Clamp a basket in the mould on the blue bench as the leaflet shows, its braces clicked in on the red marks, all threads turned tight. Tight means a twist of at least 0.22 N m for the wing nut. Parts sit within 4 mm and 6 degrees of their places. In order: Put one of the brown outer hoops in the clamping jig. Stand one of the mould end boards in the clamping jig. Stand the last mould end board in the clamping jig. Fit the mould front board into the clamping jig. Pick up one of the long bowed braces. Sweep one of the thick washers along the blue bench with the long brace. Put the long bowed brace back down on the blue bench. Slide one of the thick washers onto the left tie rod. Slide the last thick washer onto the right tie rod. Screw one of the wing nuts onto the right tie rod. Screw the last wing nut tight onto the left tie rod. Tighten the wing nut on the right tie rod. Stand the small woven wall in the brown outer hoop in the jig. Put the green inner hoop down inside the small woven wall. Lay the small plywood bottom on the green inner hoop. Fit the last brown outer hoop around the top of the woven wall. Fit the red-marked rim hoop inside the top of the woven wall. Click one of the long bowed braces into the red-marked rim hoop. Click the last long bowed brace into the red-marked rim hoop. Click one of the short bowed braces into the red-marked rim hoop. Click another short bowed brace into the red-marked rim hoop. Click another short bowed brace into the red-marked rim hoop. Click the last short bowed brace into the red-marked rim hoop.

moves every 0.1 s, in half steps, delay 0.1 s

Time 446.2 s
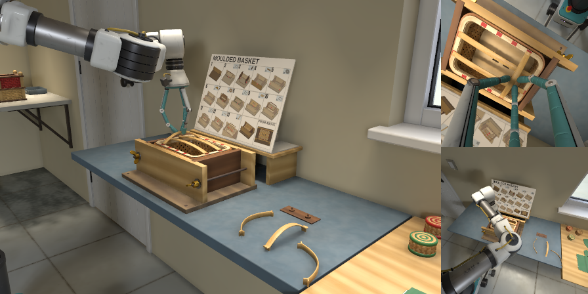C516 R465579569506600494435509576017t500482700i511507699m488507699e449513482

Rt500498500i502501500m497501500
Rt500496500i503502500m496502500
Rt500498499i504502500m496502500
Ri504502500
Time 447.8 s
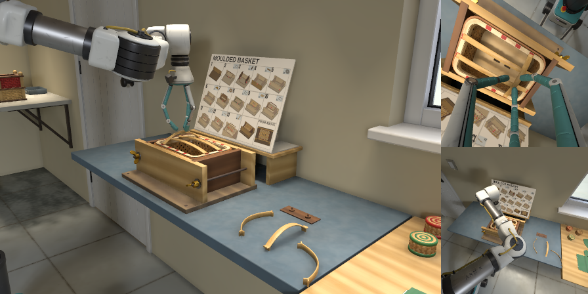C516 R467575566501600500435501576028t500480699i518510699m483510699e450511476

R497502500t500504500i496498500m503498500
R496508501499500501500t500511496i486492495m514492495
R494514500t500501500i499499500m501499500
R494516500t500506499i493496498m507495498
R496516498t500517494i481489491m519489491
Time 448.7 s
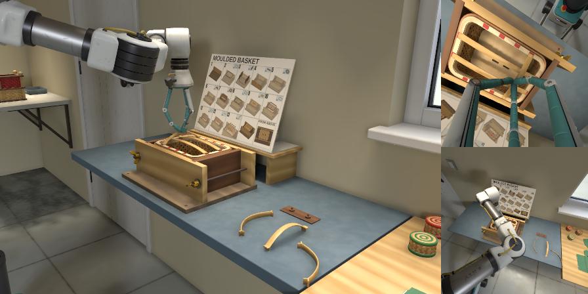C516 R467578566501600500435501576002t500488698i505502694m495501694e450513476

Ri515509507m484510507
Ri516509508m482511508
Ri517509508m481512509
Ri518508508m479513509
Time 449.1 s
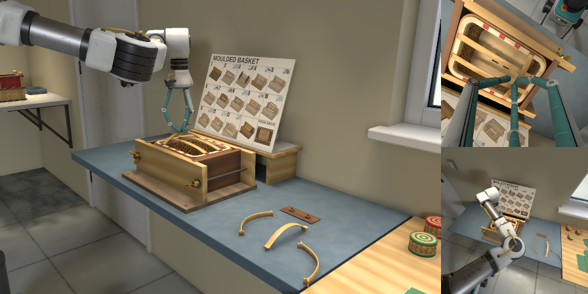C516 R466578566501600500435500576009t500484699i508506696m494503695e449513476

Ri517508507m480513508
R496514498t500494500i522511506m475515506
R496484498i523511505m475516505
R508462488t500495500i523511504m477515504
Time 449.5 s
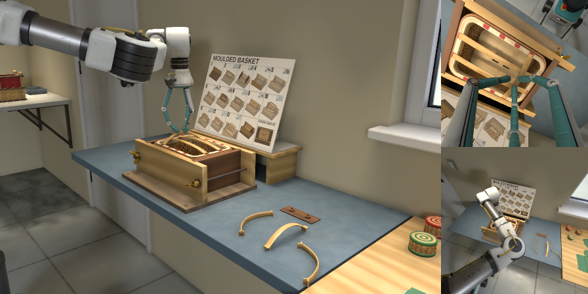C516 R467577566501600501435500576022t500482699i514510699m485509700e450513476

R524448467495498497500m490506501
R541458441495498494500i491495497m511493497
R551492425491496490500i485492496m516490496
R548514433489498491500i486493497m514491497
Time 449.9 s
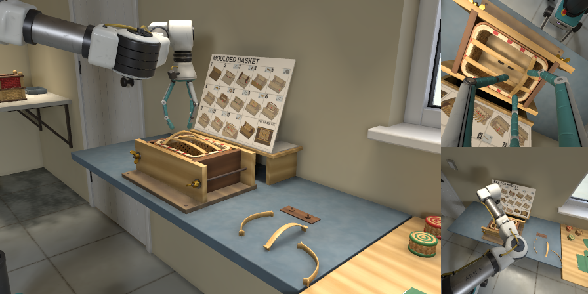C516 R470572561501600498434502575055t500477699i534519703m466521703e451510473

R528516459
R509506484
Ri499499500
hold
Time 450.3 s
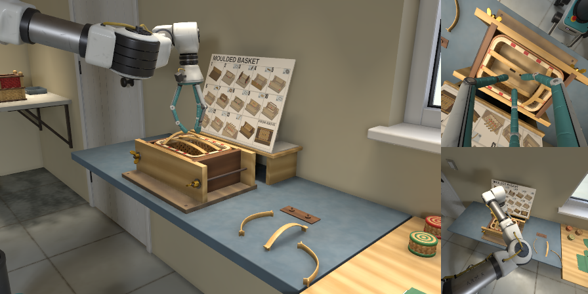C516 R477574553505600494434508574034t500477699i520512700m479512700e451509468

R497498500
hold
B498494500
B495483500
B491470501
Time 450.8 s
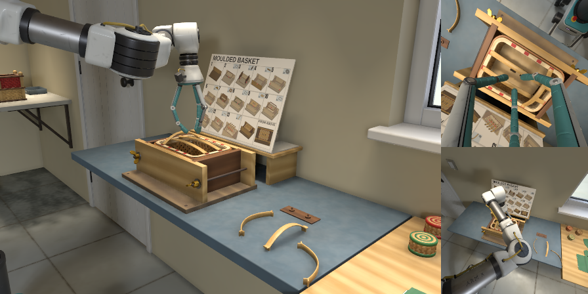C516 R477574552505600493434509574033t500477699i520511700m480512700e451509468

B488458501
B485449501
B483444501
B482441502
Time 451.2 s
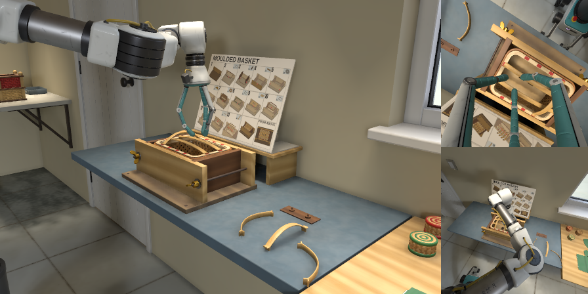C516 R485574539506600493434509574033t500477699i520511700m480512700e460509453

B482441502
B483444501
B484449501
B486456501
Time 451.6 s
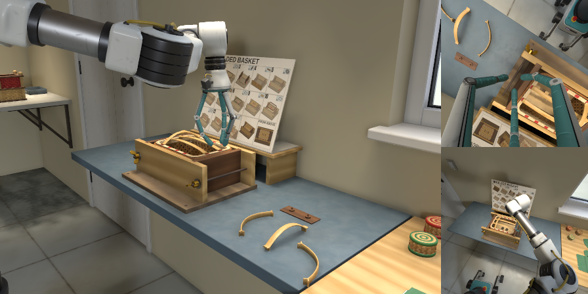C516 R500574515505600494433508574033t500477699i520511700m480512700e474509431

B489465501
B493476500
B497488500
hold
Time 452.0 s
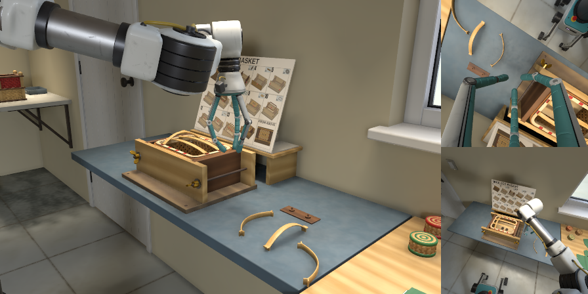C516 R508574502505600494433508574033t500477699i520511700m480512700e482509419

hold
hold
hold
hold
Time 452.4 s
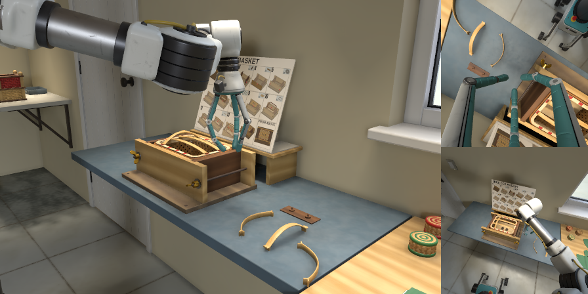C516 R507574503505600493433509574033t500477699i520511700m480512700e482509419

hold
hold
hold
hold
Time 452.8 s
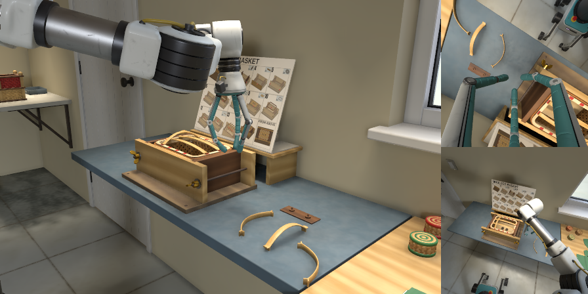C516 R508574502505600493433508574033t500477699i520511700m480512700e483509417

hold
R522520467
R547544435
R567562407
